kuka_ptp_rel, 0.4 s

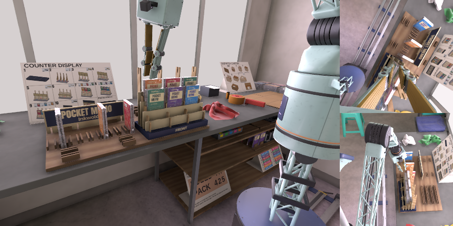R joints -43 35 111 -25 31 -17, 626 453 276, 22 -9 -97, 96 -15 23, 21. Torso joints 251. Base. Camera 258 1009 354, 42 -84 -34, -89 -46 4

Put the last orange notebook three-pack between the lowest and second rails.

PTP_REL {A1 1.53, A2 1.91, A3 -4.12, A4 7.89, A5 1.36, A6 -24.58}
